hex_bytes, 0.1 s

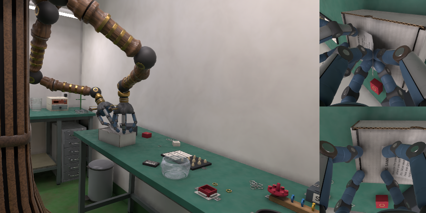R -207 352 1486, 6 100 -1, -9 2 100, 56, tips 0 -39 179, 38 -1 178, 0 37 178, -38 0 179. L -294 339 1560, 56 71 -43, -82 53 -21, 3, tips 0 12 177, 12 0 177, 1 -11 177, -12 0 178. Base. Camera 1270, 1 12 99, 100 -6 0

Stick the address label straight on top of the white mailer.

800800800800800800B228008008008008008008008008008008008008017F68037F980D811FFF8008008007F37FE7FE80A80B7F4800800800800800800
